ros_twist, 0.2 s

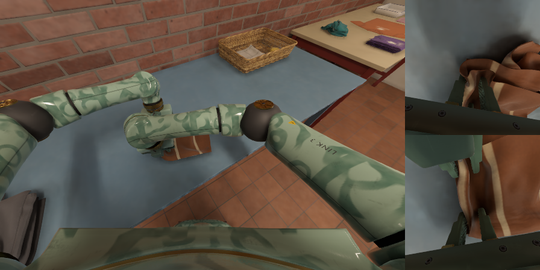R 415 153 16, 24 -1 -97, 20 -98 6, 22. L 498 165 17, -23 -10 -97, 18 -98 6, 24. Base. Head 0 56. Camera 162 0 497, 56 0 -83, 0 -100 0

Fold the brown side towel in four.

right_twist: {linear: {x: 0.003, y: -0.015, z: -0.003}, angular: {x: 0.00, y: 0.00, z: 0.00}}
right_gripper: {position: 0.017}
left_twist: {linear: {x: 0.007, y: -0.016, z: 0.001}, angular: {x: 0.02, y: -0.01, z: 0.00}}
left_gripper: {position: 0.019}
cmd_vel: {linear: {x: 0.000, y: 0.000}, angular: {z: 0.00}}
head: {pan: 0.00, tilt: 0.00}
